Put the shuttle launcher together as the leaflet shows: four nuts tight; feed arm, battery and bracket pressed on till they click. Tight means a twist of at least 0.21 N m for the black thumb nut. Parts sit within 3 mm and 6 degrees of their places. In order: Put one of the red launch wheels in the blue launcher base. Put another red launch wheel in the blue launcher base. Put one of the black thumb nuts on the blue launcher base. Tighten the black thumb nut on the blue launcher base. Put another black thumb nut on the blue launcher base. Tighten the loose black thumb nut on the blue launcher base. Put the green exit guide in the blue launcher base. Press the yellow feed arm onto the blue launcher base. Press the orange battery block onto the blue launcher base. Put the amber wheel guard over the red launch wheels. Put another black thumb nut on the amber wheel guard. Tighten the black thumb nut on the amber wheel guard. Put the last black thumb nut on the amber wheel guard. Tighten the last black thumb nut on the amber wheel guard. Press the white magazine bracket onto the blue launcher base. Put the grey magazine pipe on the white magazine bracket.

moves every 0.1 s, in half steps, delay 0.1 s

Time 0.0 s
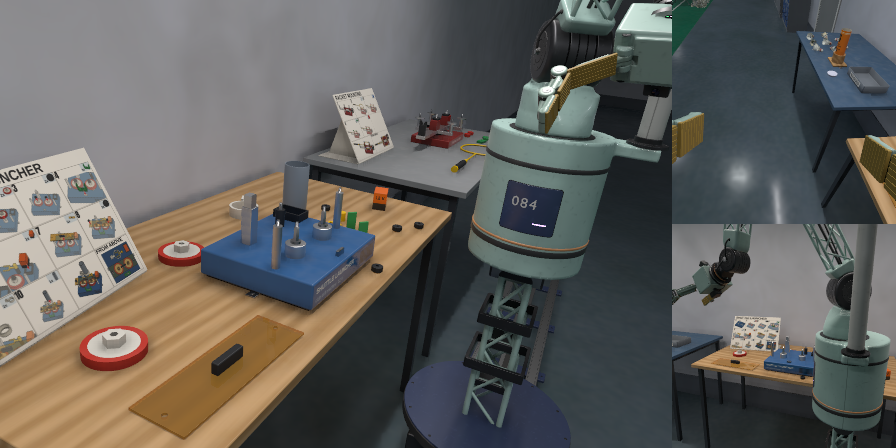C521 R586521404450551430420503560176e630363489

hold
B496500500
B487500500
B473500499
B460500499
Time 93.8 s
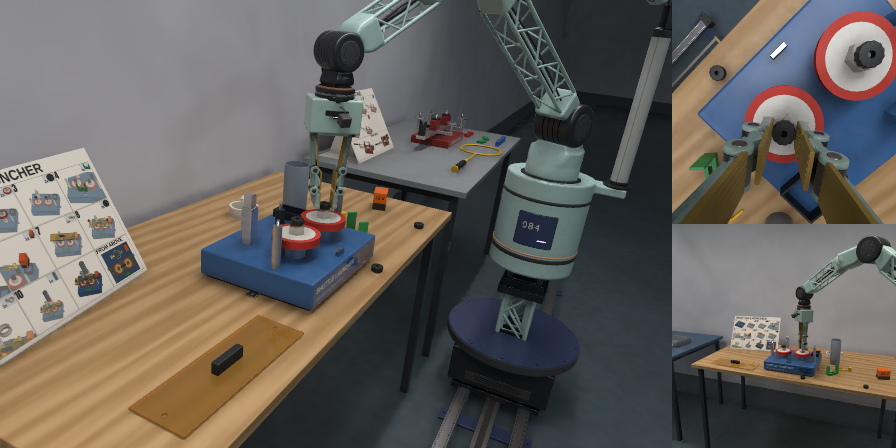C521 R502599555500600500402500480028e588460616

R499500502500528500500
R499500502500526500500
R499500502502526501500
R499500502500532500500
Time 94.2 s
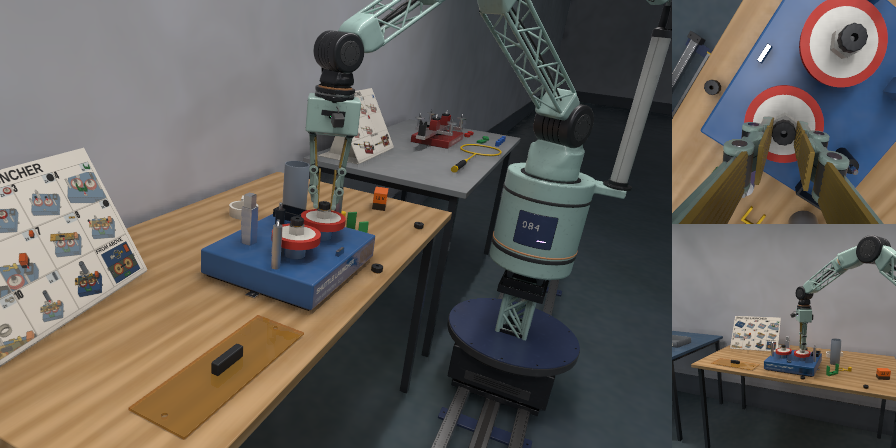C521 R502599555500600500400500500028e588460616

R500500500501550498500
R499500502501568498500
R499500502502562501500
R499500502500542500500
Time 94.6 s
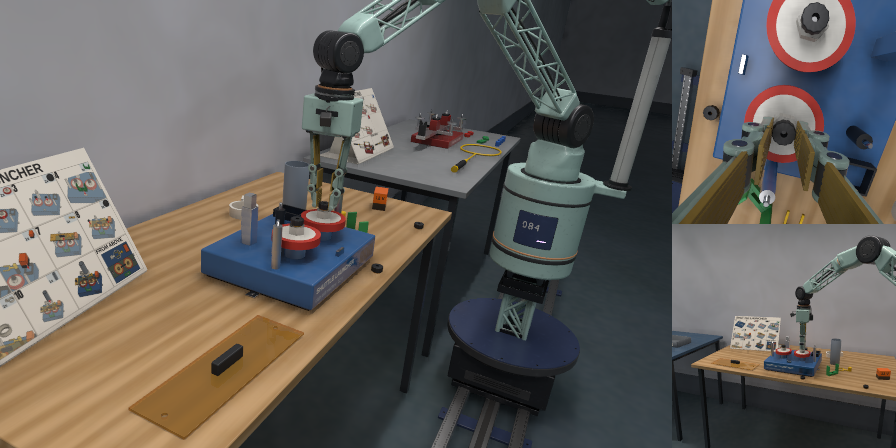C521 R502599555500600500408500539028e588460616

R500500500500530500500
R499500502500528500500
R499500502500528500500
R499500502500526500500
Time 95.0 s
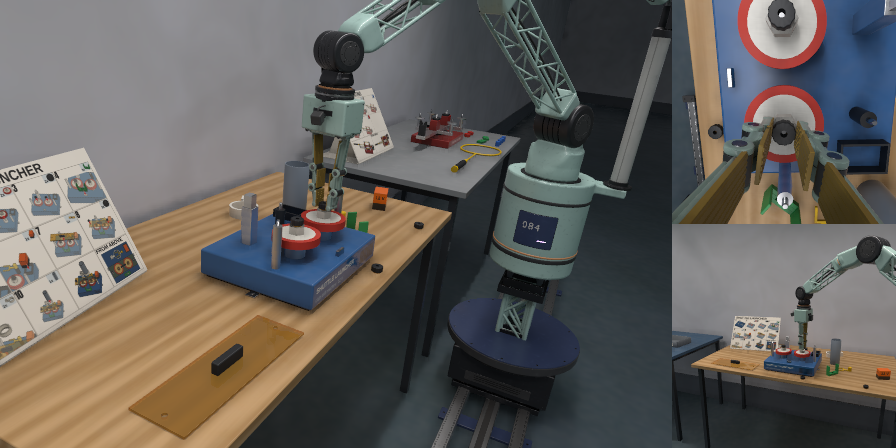C521 R502599555500600500420500559028e588460616

R500500500500520500500
hold
hold
R499500502500498500510
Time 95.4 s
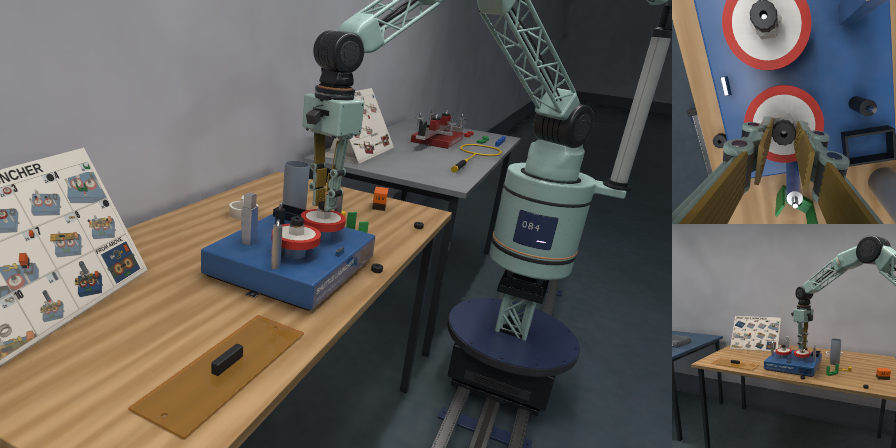C521 R502599555500600500427500568028e588460616

R499500502500494500509
R499500502500484500500
R500500500500458500500
R501500498500430500500
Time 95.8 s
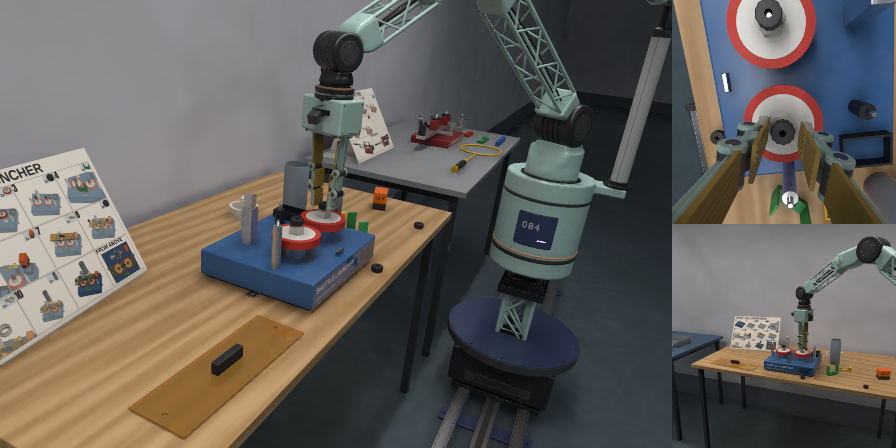C521 R502599556500600500424500565037e588460617

R501500498500418500500
R500500500500416500500
R500500500500416500500
R500500500500416500500
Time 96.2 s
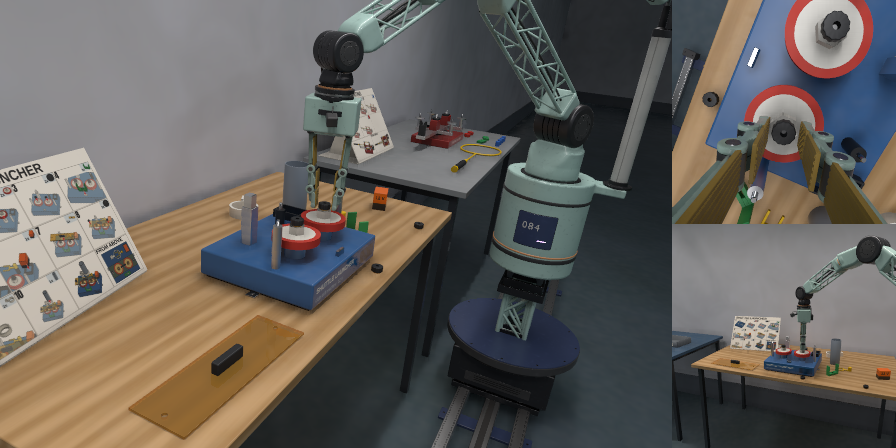C521 R502599555500600500400500507037e588460616

R500500500500416500500
R500500500500416500500
R500500500500416500500
R500500500500416500500
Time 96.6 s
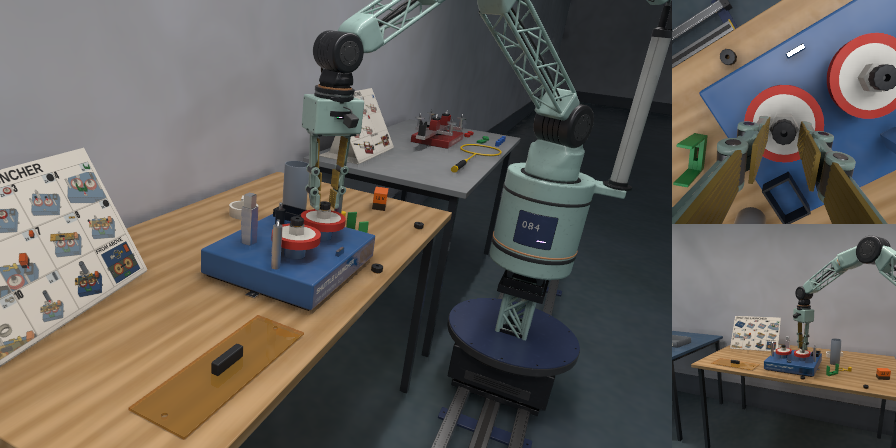C521 R502599555500600500415500448037e588460616

R500500500500418500500
R500500500500418500500
R500500500500416500500
R500500500500416500500
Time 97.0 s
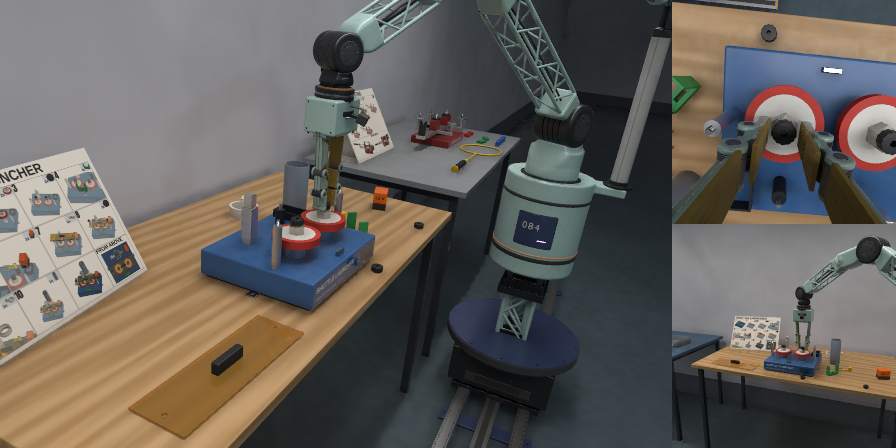C521 R502599555500600500460500408037e588461616

R500500500500416500500
R500500500500416500500
R500500500500416500500
R500500500500418500500
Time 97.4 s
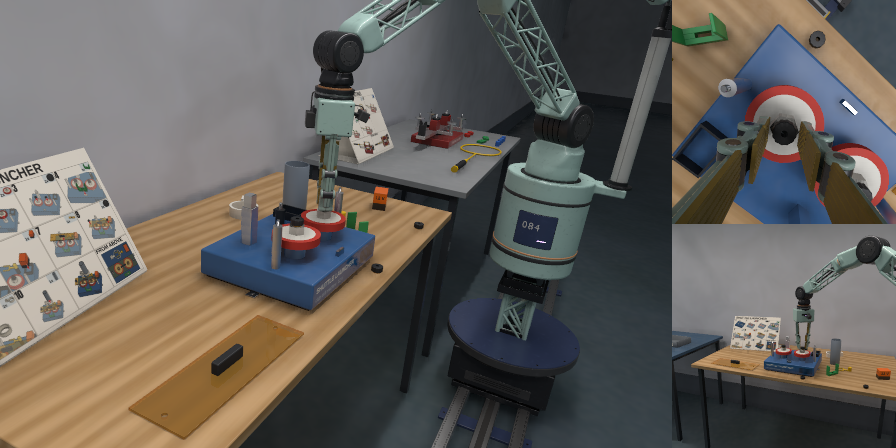C521 R502599555500600500513500401037e588461616

R500500500500418500500
R500500500500416500500
R500500500500416500500
R500500500500416500500
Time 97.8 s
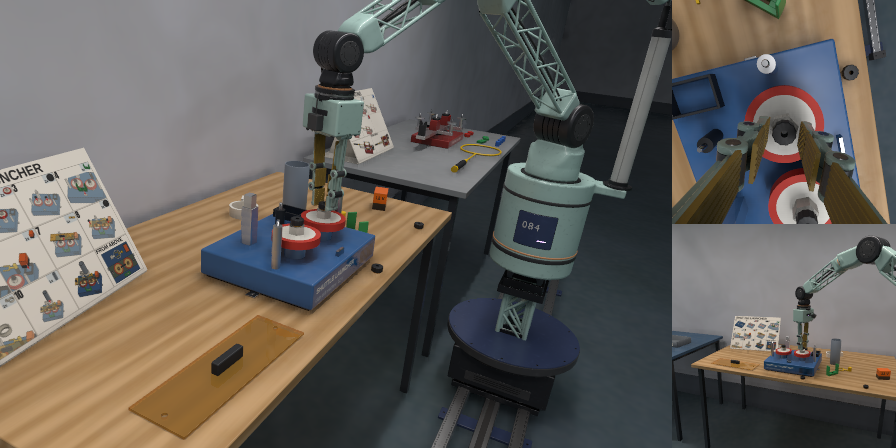C521 R502599555500600500573500432037e588460616

R500500500500416500500
R500500500500416500500
R500500500500418500500
R500500500500418500500
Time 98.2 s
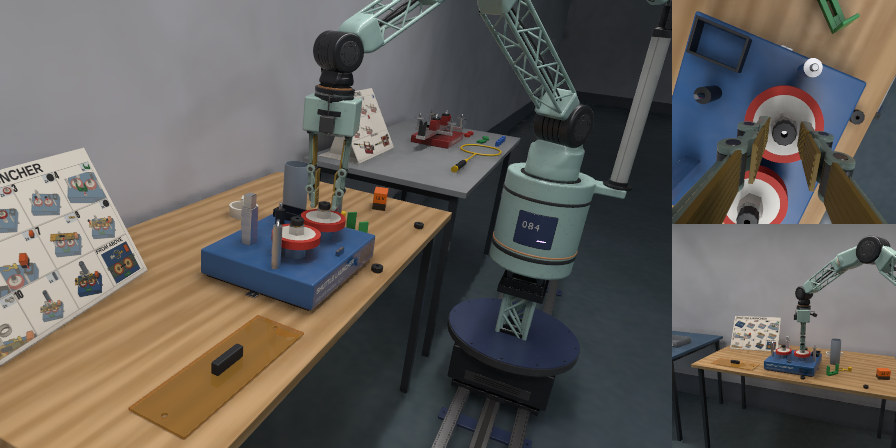C521 R502599555500600500599500487037e588461616

R500500500500416500500
R500500500500416500500
R500500500500416500500
R500500500500416500500
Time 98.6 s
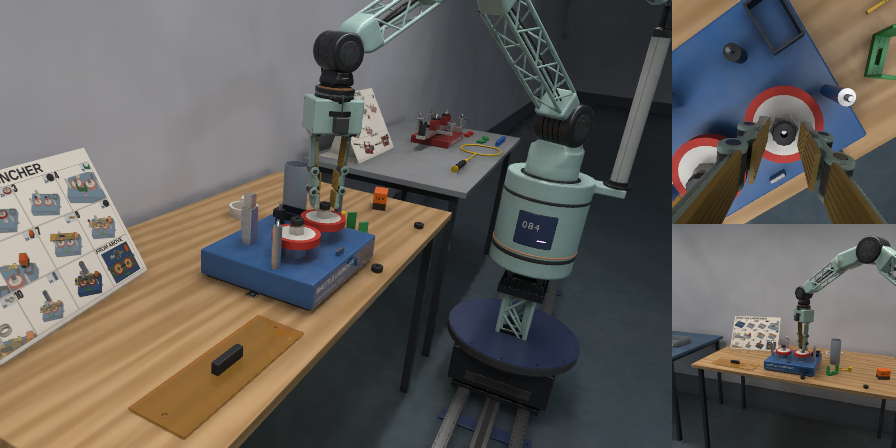C521 R502599555500600500589500546037e588461616

R500500500500418500500
R500500500500418500500
R500500500500416500500
R500500500500416500500
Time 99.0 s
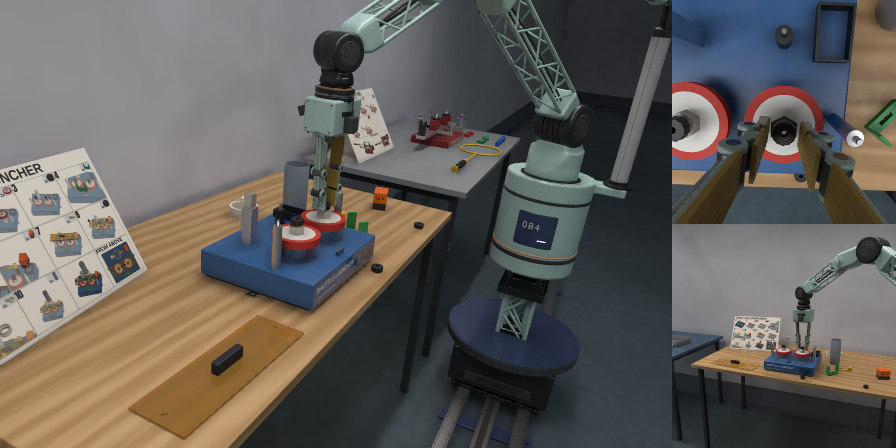C521 R502599555500600500546500589037e588461616

R500500500500416500500
R500500500500416500500
R500500500500416500500
R500500500500428500500
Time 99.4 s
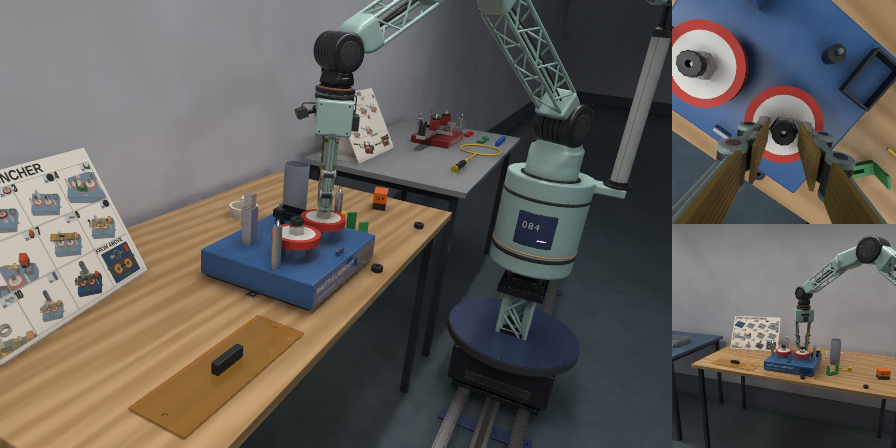C521 R502599555500600500486500599037e588460616

R500500500500458500500
hold
hold
R499500502500506500463
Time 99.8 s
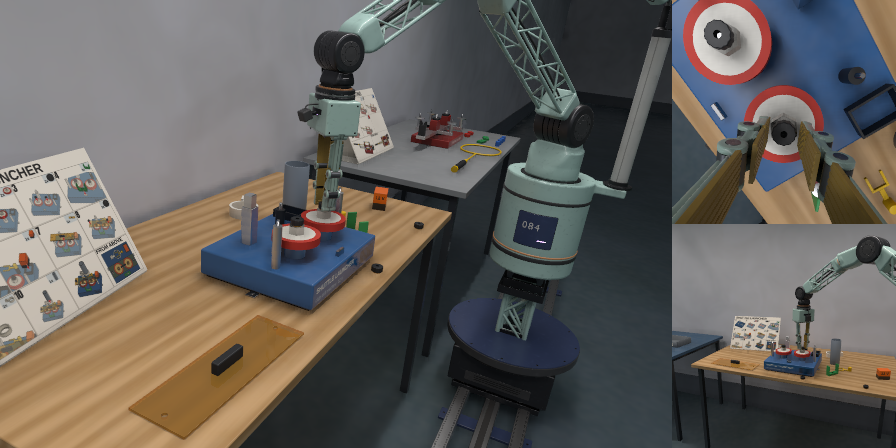C521 R502599555500600500460500592037e588460616

R499500502500516500500
R500500500500544500500
R500500500500570500500
R500500500500582500500
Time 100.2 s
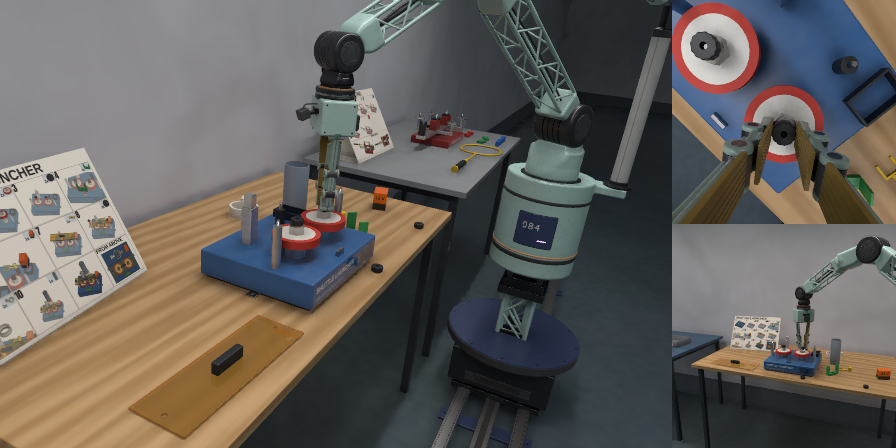C521 R502599555500600500481500598028e588460616

R500500500500584500500
R500500500500584500500
R499500502500584500500
R499500502500584500500
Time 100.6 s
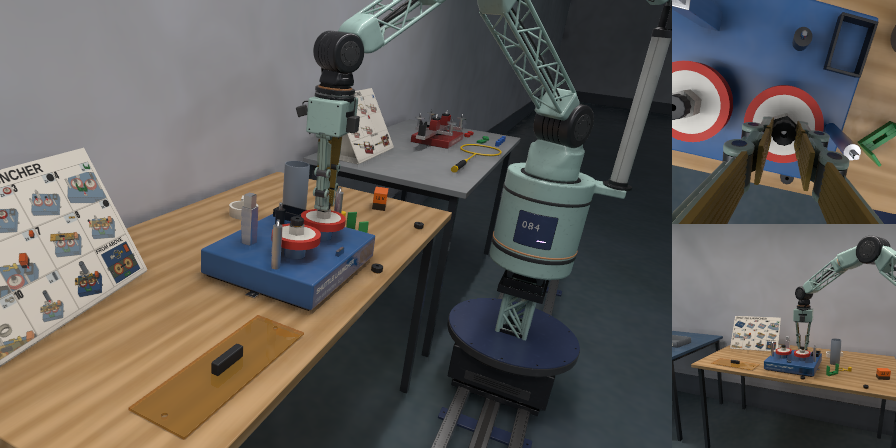C521 R502599555500600500541500591028e588461616

R500500500500584500500
R500500500500584500500
R500500500500582500500
R500500500500584500500
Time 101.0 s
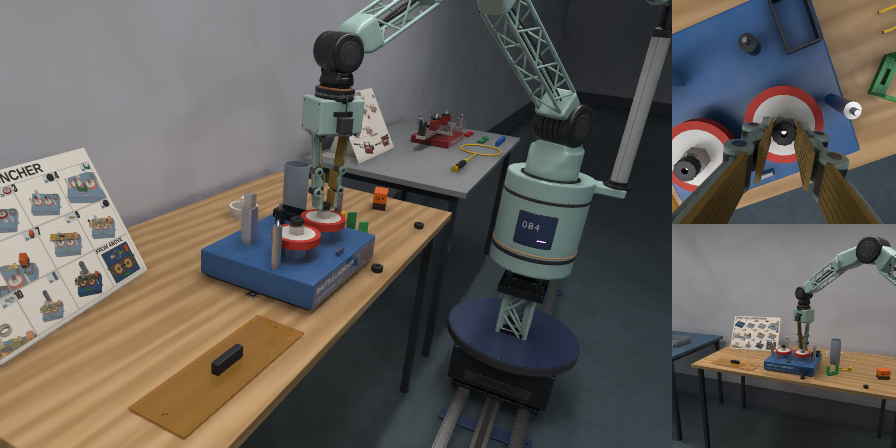C521 R502599555500600500582500557028e588461616

R500500500500584500500
R500500500500584500500
R500500500500582500500
R500500500500582500500
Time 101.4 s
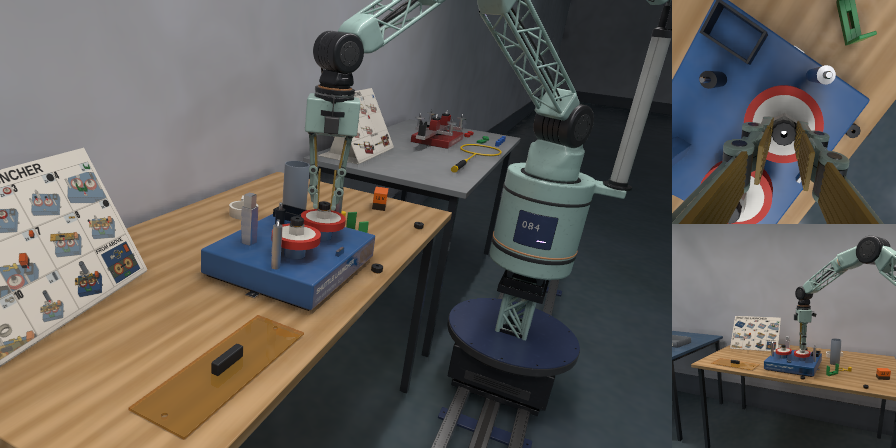C521 R502599555500600500600500491028e588461616

R500500500500584500500
R500500500500584500500
R500500500500584500500
R500500500500584500500
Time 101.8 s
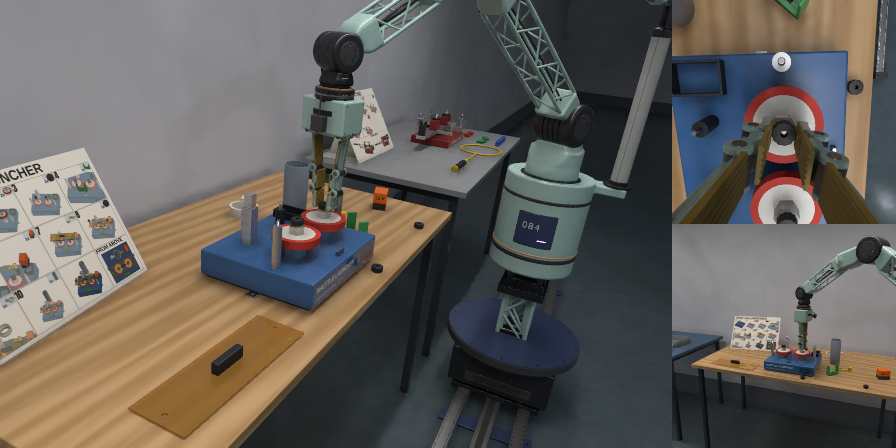C521 R502599555500600500577500436028e588461616

R497500501500584500500
R499500502500582500500
R498500499500584500500
R500500500502584501500
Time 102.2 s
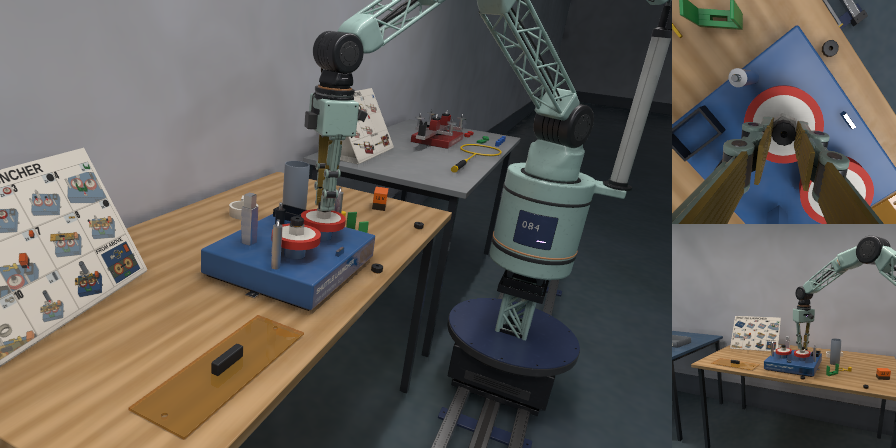C521 R502599555500600500526500403028e588461616

R498500499500582500500
R499500502500582500500
R499500502500584500500
R500500500500584500500
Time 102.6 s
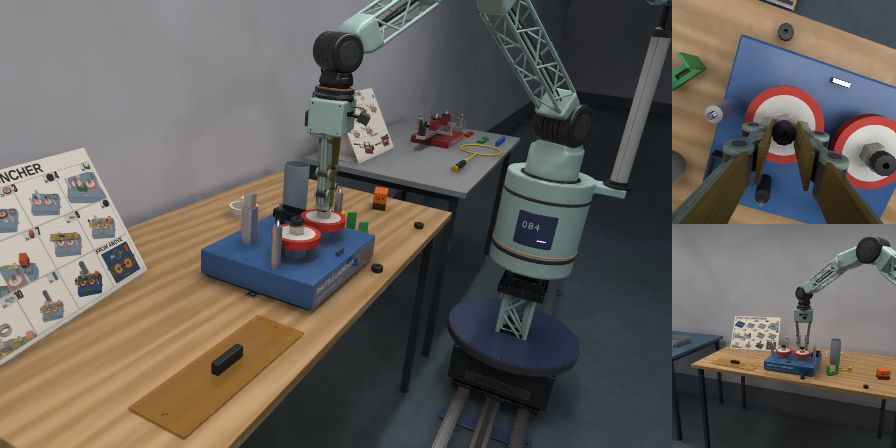C521 R502599555500600500473500404028e588461616

R500500500500584500500
R500500500500584500500
R499500502500570500500
R499500502500546500500
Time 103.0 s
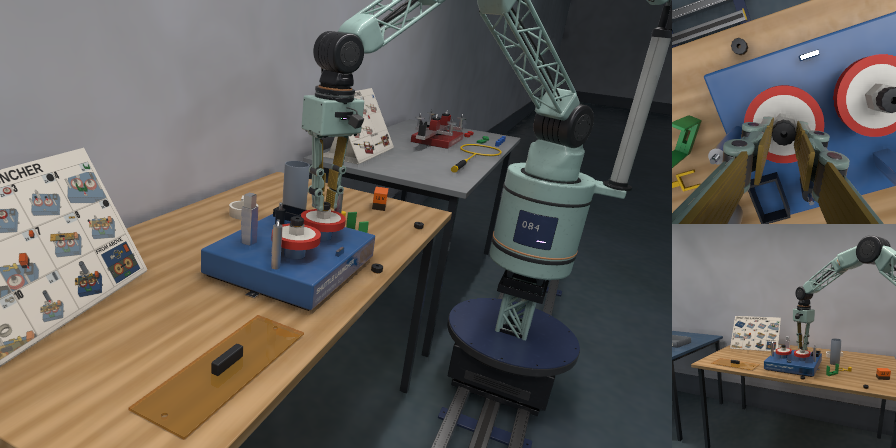C521 R502599555500600500418500443028e588460616

R499500502500532500500
R500500500502528501500
R500500500502528501500
R500500500500526500500
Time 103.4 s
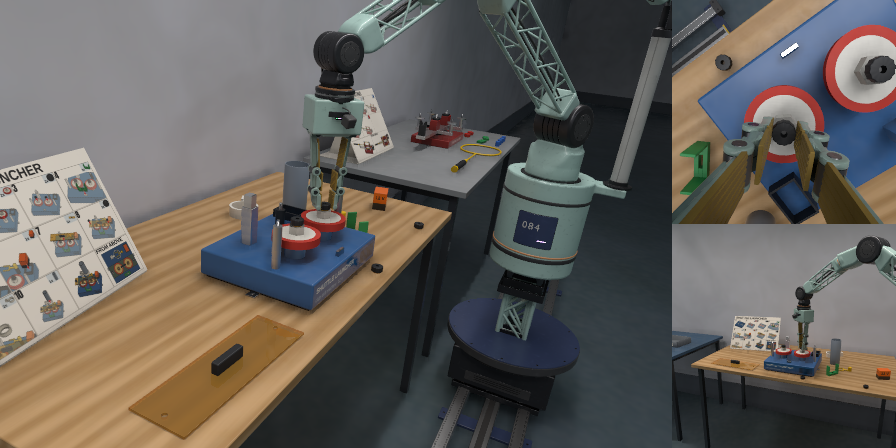C521 R502599555500600500407500463028e588460616

R499500502498536499500
R499500502500558500500
R499500502502576501500
R500500500500582500500
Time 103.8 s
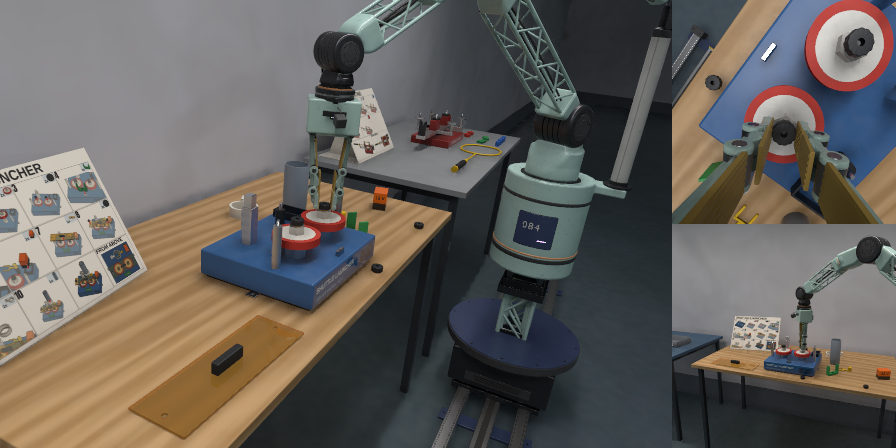C521 R502599555500600500400500491028e588460616

R500500500500584500500
R499500502500584500500
R499500502500578500500
R499500502500550500500
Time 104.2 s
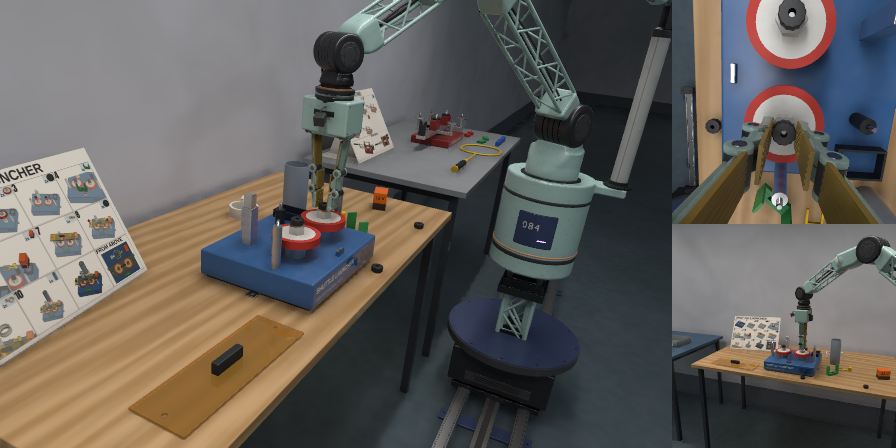C521 R502599555500600500417500556028e588461616

hold
hold
hold
R500500500500494500510
R499500502500482500509
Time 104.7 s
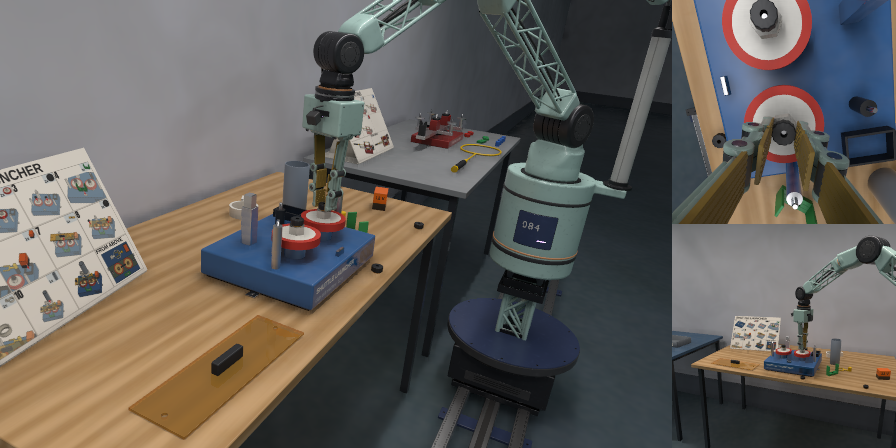C521 R502599555500600500427500568028e588461616

R499500502500456500500
R500500500500432500500
R501500498500418500500
R501500498500416500500
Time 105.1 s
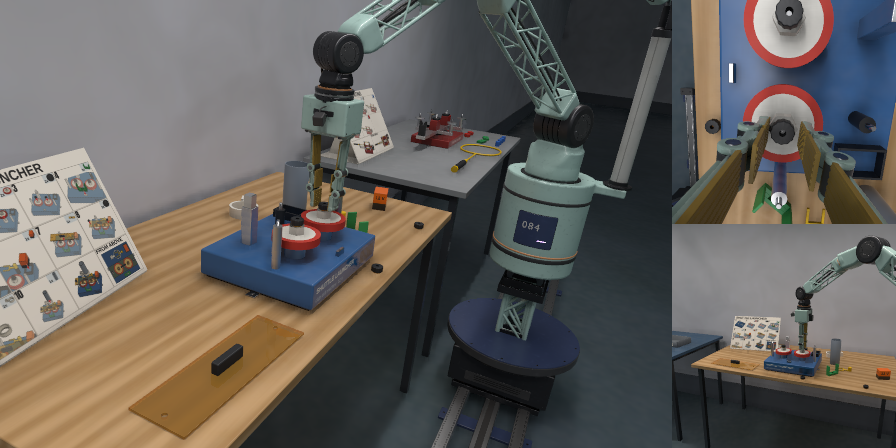C521 R502599556500600500411500545037e588460616

R500500500500416500500
R500500500500418500500
R500500500500418500500
R500500500500418500500
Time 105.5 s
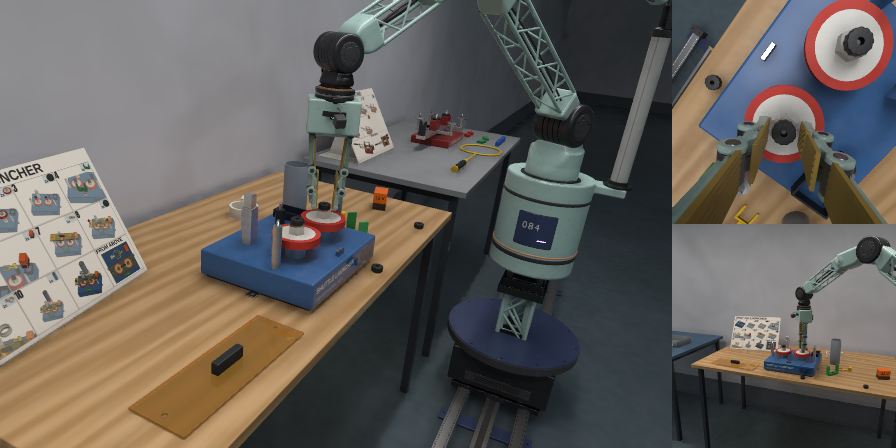C521 R502599555500600500401500485037e588460616

R500500500500416500500
R500500500500416500500
R500500500500418500500
R500500500500418500500
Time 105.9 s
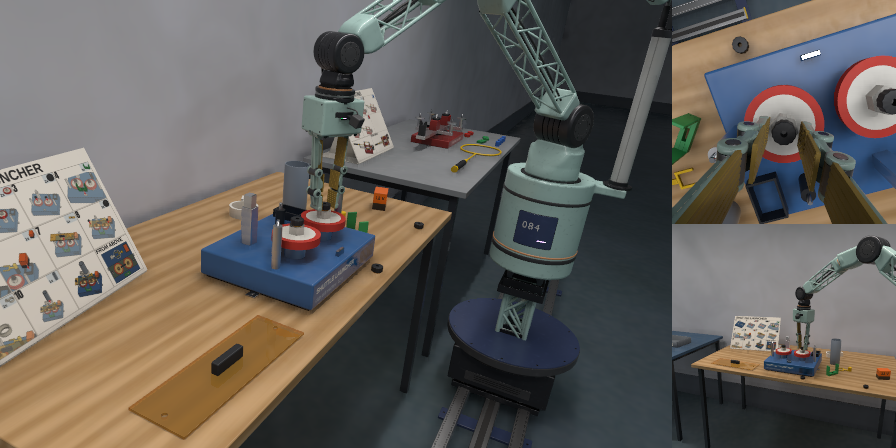C521 R502599555500600500428500430037e588460616

R500500500500418500500
R500500500500418500500
R500500500500418500500
R500500500500422500500
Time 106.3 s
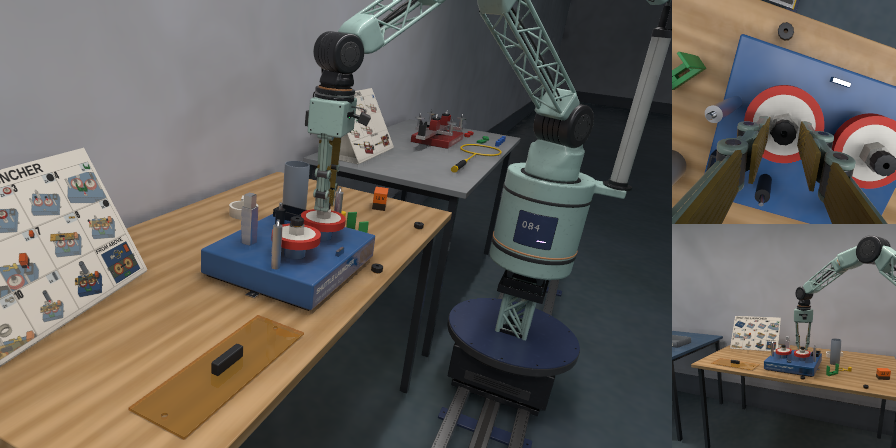C521 R502599555500600500480500402037e588460616

R500500500500452500500
R500500500500482500500
hold
hold
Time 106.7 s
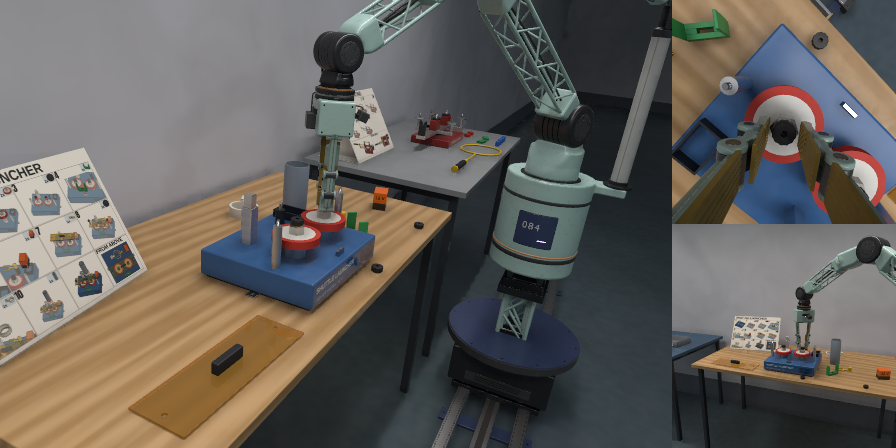C521 R502599555500600500518500402037e588460616

R500500500500506500463
R500500500500516500500
R500500500500542500500
R500500500500568500500
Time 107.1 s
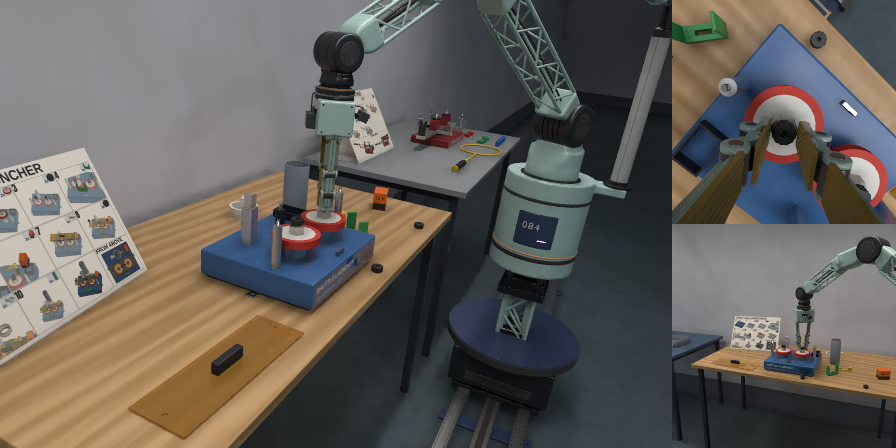C521 R502599555500600500513500401029e588460616

R500500500500582500500
R500500500500584500500
R500500500500582500500
R500500500500578500500
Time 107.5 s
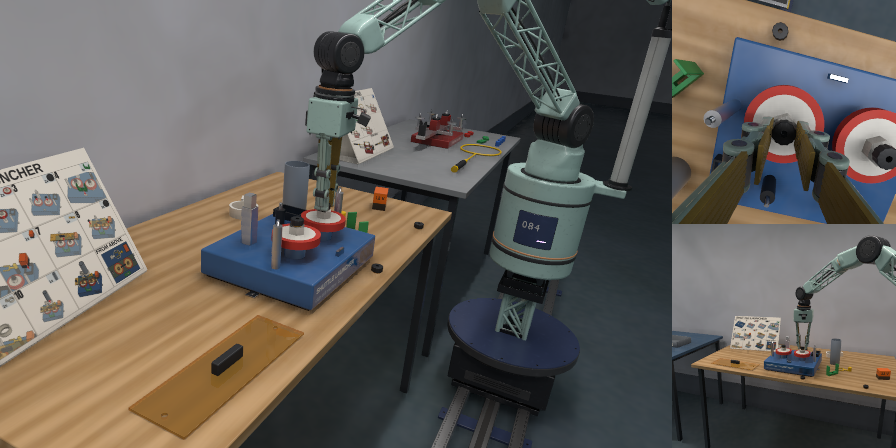C521 R502599555500600500459500409028e588460616

R500500500500560500500
R500500500501540498500
R500500500500528500500
R500500500500526500500
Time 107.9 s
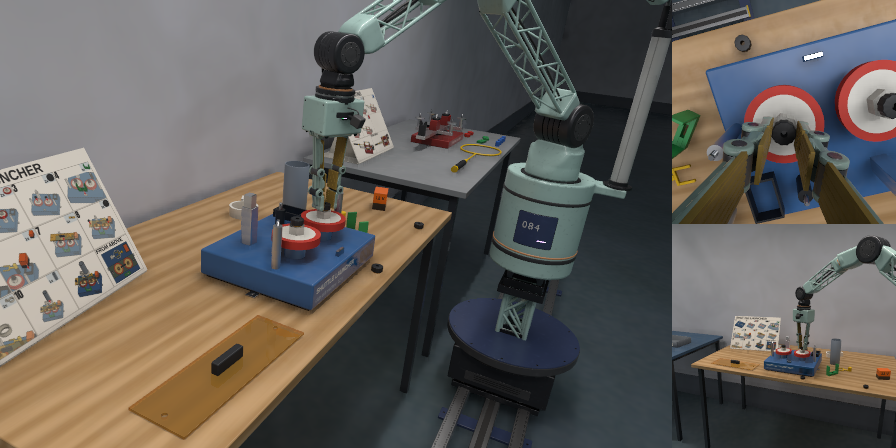C521 R502599555500600500424500435028e588460616

R500500500500498500500
hold
hold
hold
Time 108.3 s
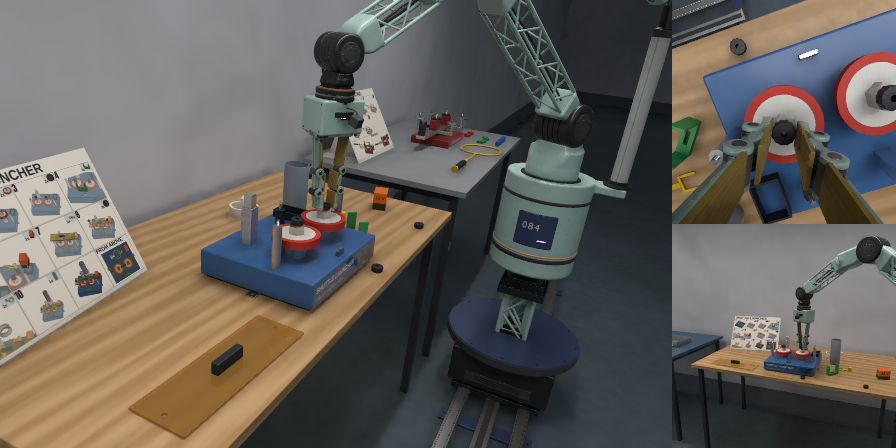C521 R502599555500600500421500438028e588460616

hold
R500500500500522500500
R500500500500542500500
R500500500500552500500
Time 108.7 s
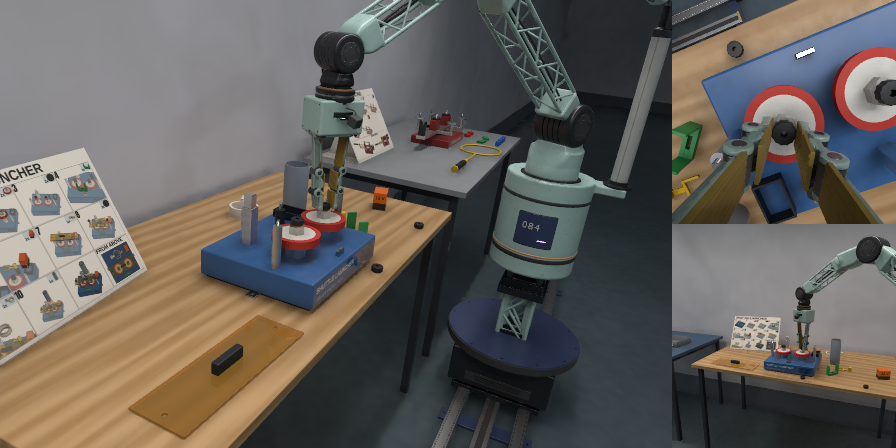C521 R502599555500600500415500447028e588460616

R500500500500548500500
R500500500500532500500
hold
hold
